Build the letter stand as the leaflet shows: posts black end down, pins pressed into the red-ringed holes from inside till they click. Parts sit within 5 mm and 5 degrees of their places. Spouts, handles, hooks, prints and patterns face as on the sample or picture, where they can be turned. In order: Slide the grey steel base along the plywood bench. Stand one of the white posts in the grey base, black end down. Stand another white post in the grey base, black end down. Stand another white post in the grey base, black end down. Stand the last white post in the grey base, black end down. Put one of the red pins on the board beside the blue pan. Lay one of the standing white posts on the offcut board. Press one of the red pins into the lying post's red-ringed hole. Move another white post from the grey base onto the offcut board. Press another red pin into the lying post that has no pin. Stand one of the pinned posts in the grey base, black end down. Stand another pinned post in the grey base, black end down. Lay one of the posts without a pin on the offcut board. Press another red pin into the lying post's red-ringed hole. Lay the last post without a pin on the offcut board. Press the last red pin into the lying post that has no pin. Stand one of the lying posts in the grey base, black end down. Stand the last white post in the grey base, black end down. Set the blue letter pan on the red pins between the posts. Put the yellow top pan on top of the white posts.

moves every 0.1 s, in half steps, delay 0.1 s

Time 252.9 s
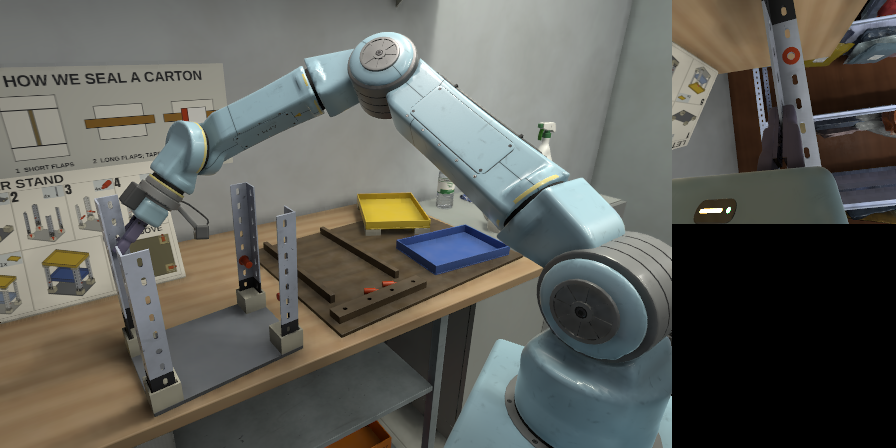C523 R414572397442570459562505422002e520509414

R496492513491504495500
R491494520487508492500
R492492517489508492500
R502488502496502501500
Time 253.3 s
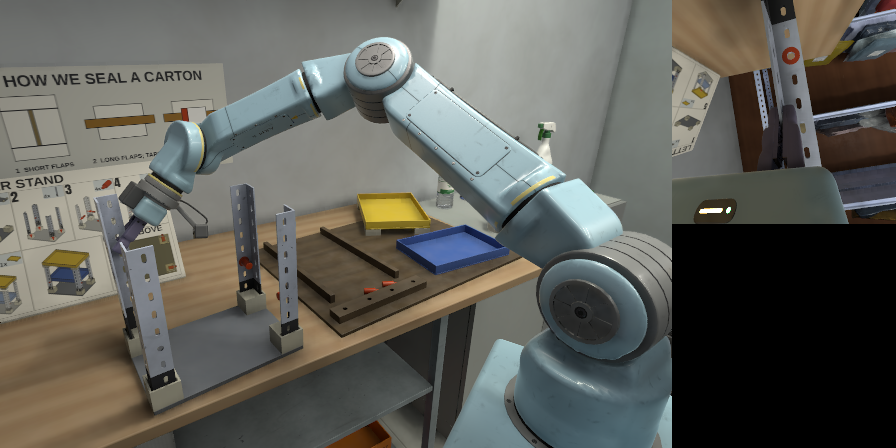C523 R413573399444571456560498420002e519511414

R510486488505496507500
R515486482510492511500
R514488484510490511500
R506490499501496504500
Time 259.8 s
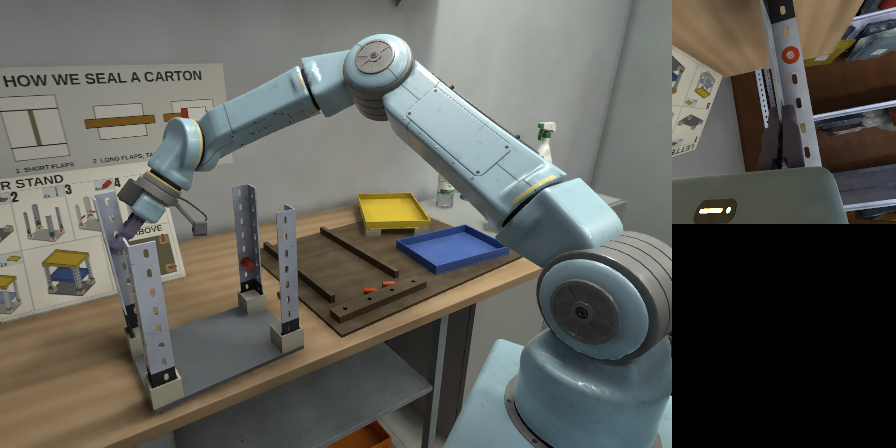C523 R413572399444571458559499420002e519510413

R516488484510490511500
R506490499503496504500
R496492515493504495500
R491492520487508492500
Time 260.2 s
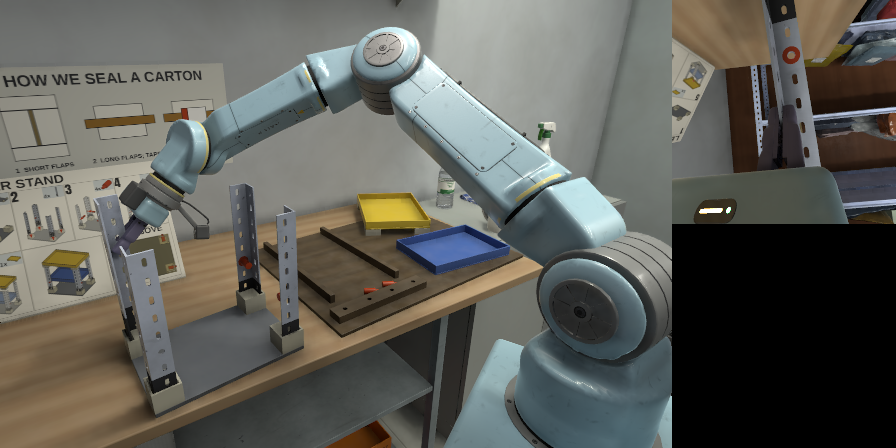C523 R415572396442570459563507422002e521508413

R492492515487510494500
R500490502496504501500
R510490488505494507500
R516486484510490511500
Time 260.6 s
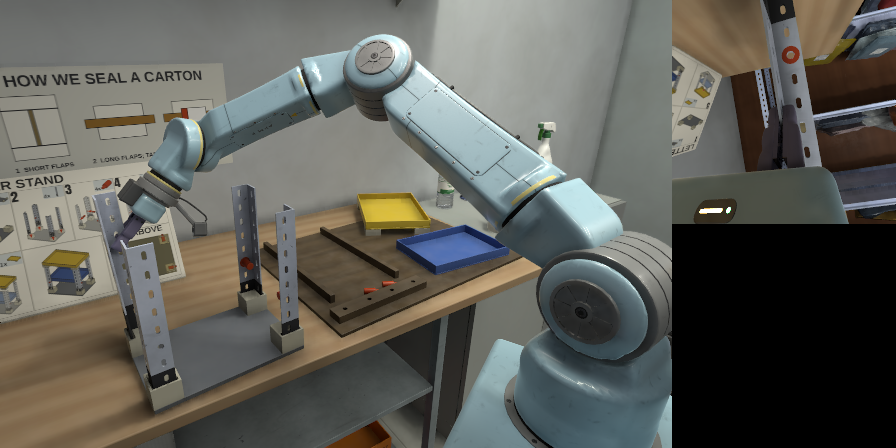C523 R413572398444571458559499419002e519510413

R516486486510490511500
R506490497503498504500
R496492513491504495500
R491492520487508492500
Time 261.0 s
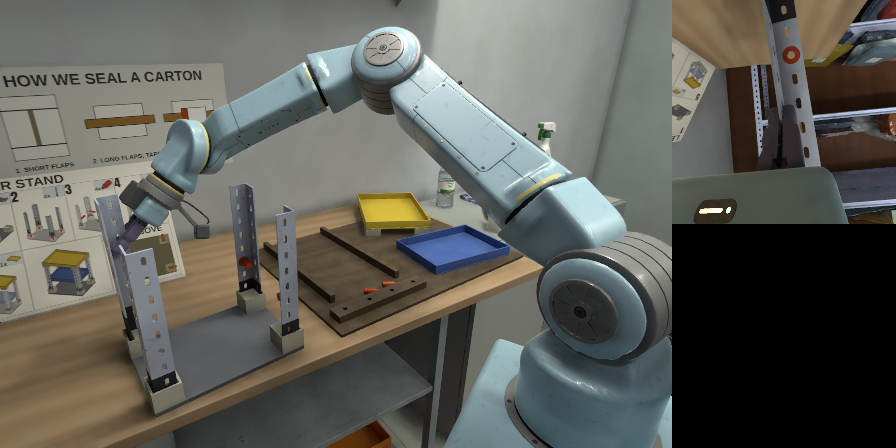C523 R415571396442570459563507422002e521508413

R494492517487510494500
R503490504496504501500
R510490488505494507500
R515486482510490511500
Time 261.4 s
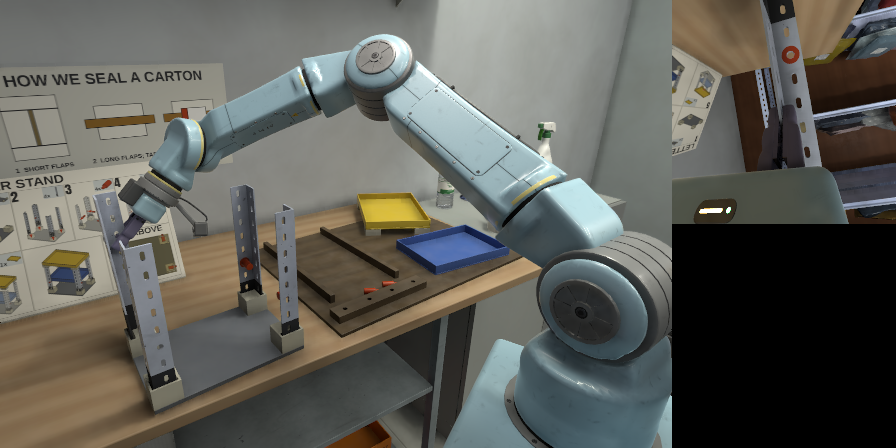C523 R413572399443571458559499419002e519510413

R514486484509492509500
R506490499500498502500
R498492512491504495500
R491494522487508492500
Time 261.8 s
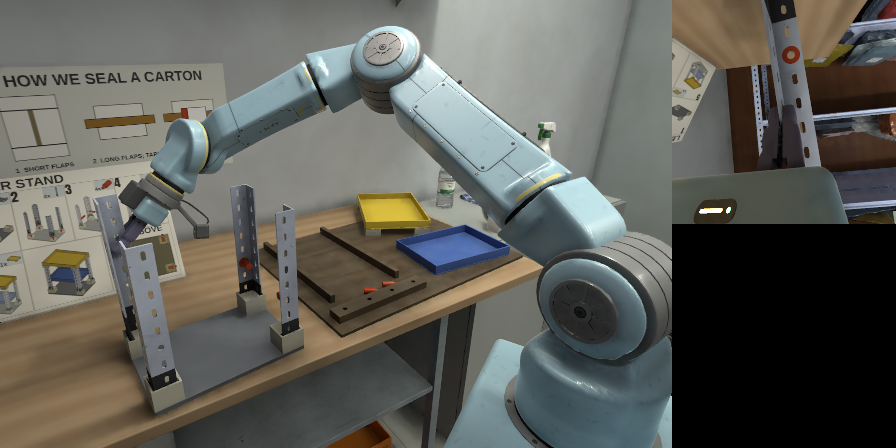C523 R415571396442570459562505422002e520509413

R492492515489510492500
R506488497498500502500
R515486482510490511500
R511486490505494507500
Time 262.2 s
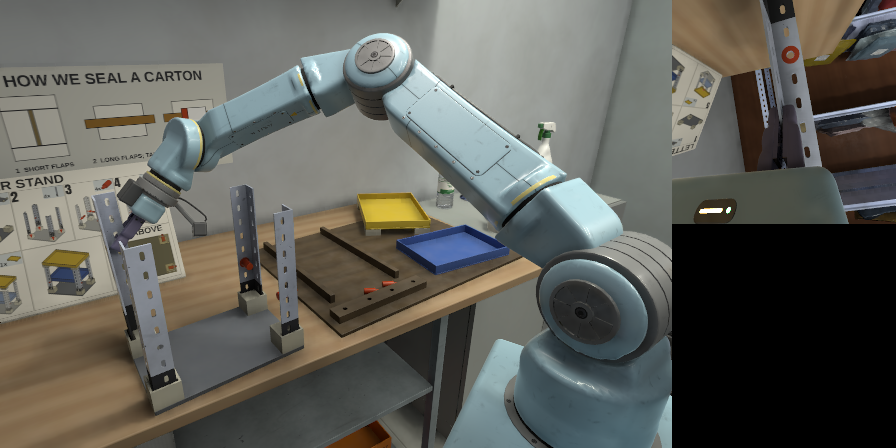C523 R414572397443570458561502421002e520509413

R499490506493500497500
hold
hold
hold
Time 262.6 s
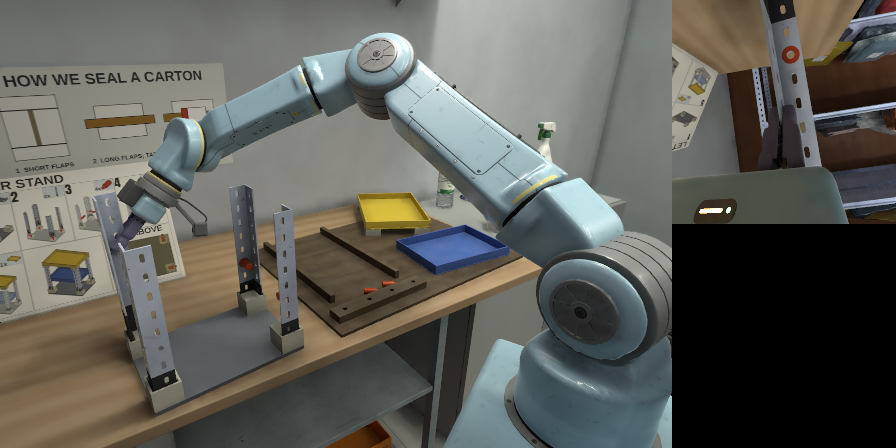C523 R413572398444571457561501421002e519510413

hold
hold
hold
hold
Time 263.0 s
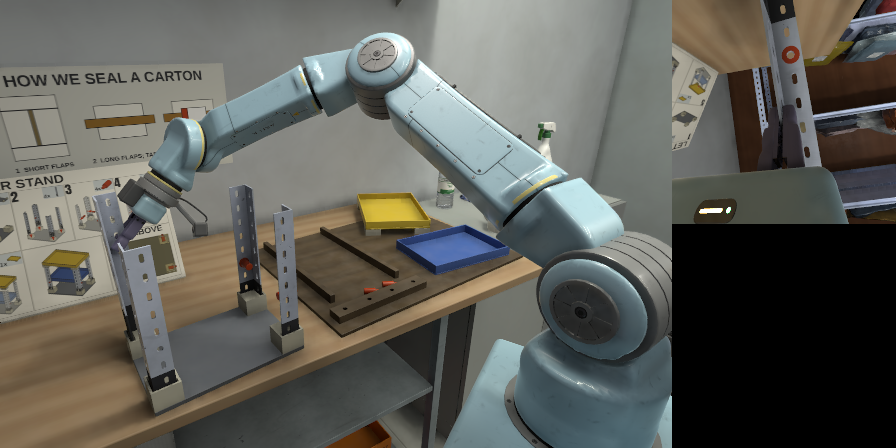C523 R414572398443571457561502421002e519510413

hold
hold
hold
hold
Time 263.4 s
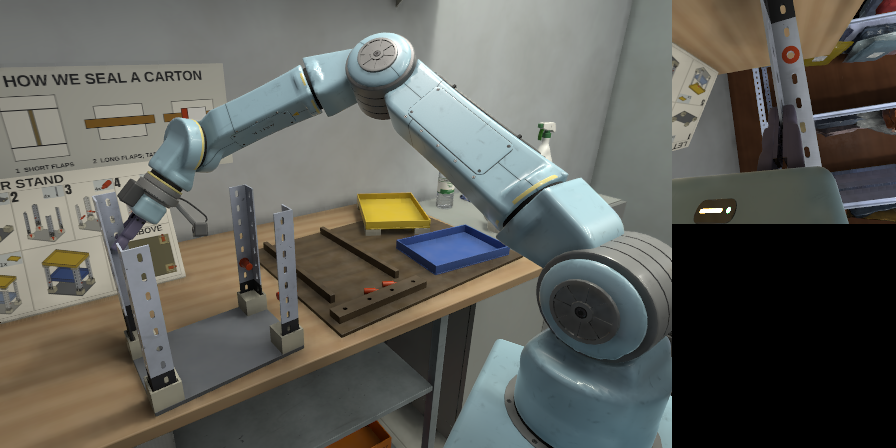C523 R414572398443571457561502421002e519510413

hold
R507488495501498504500
R509488493503496506500
R501488504496502499500
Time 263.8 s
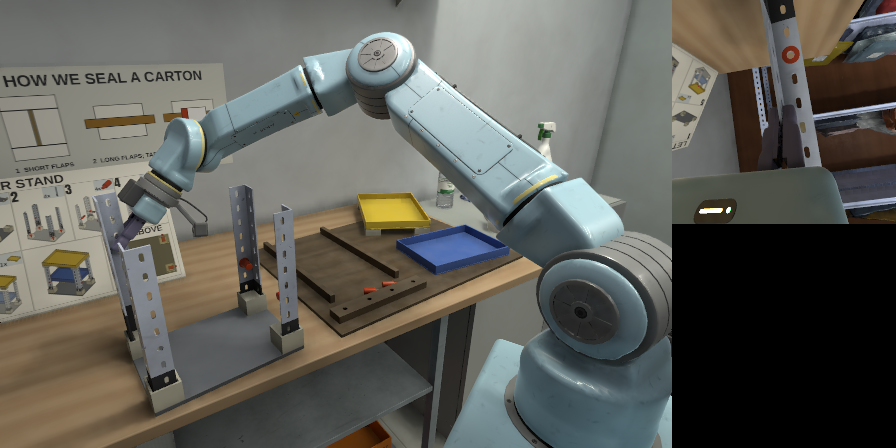C523 R414571397443570458562503421002e520509413

R492490517489508492500
R503492504498502500500
R516490484510490511500
R509488495501498504500
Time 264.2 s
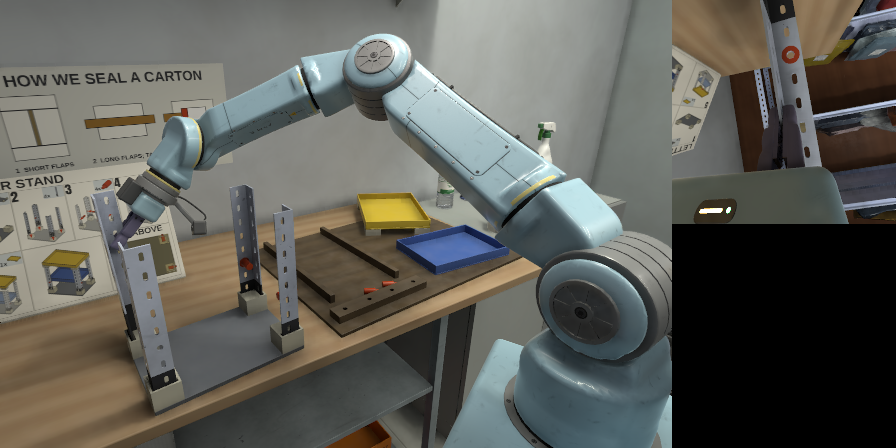C523 R413571398444571458560500420002e519509413

R492490517487510492500
R499492510493502497500
R512488488507492507500
R510488488505494505500
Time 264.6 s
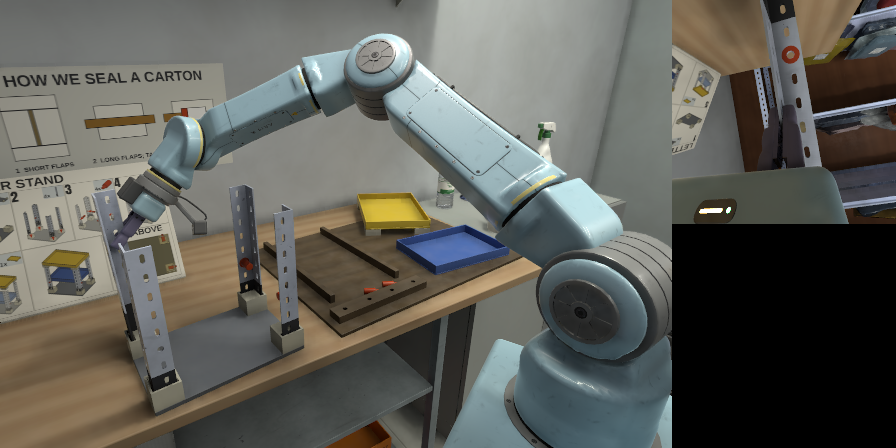C523 R414571398443570457561501421002e520509413

R500490502496500499500
R497494508493502497500
R501494504496502499500
hold
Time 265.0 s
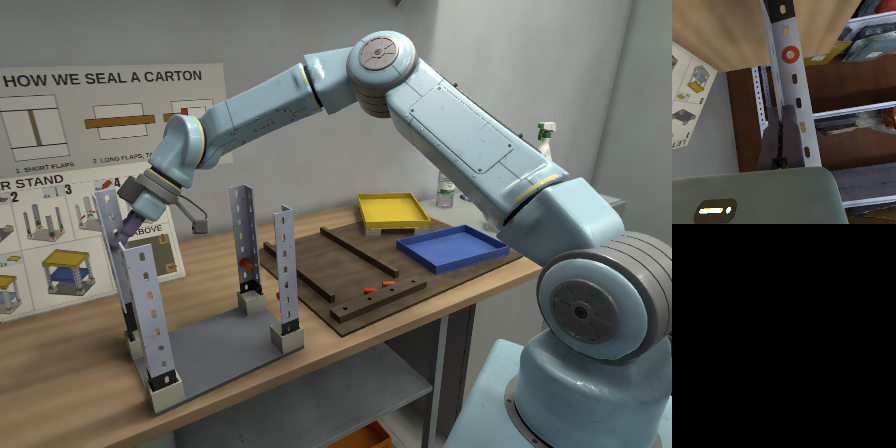C523 R414570398444570457562501421002e519509413

hold
hold
hold
hold
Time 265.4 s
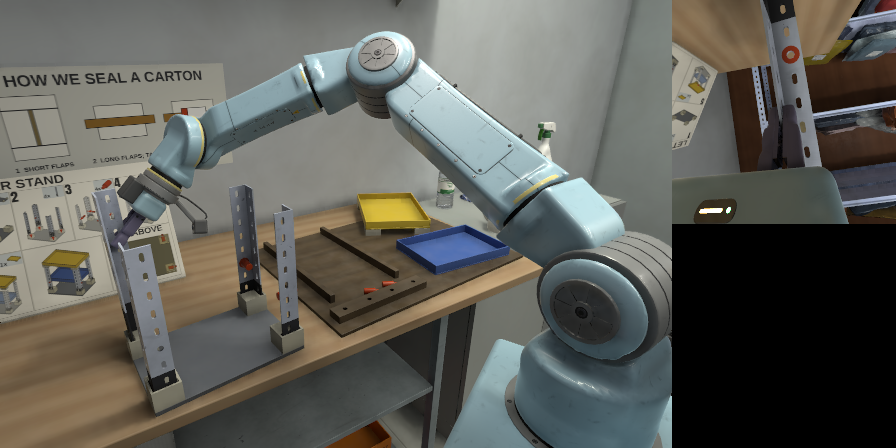C523 R414570398444570457561501421002e519509413

R502490500
R502488500
R502484500
R504484501
